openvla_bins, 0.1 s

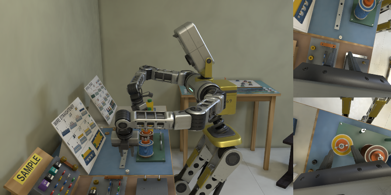R -13 131 1742, 30 86 41, 47 24 -85, 53. L -84 242 1276, 4 75 66, 100 -1 -4, 35. Base. Camera 733, -2 -96 -28

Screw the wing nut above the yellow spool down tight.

121 127 131 121 125 141 124 128 128 128 128 128 128 81 128 128 128
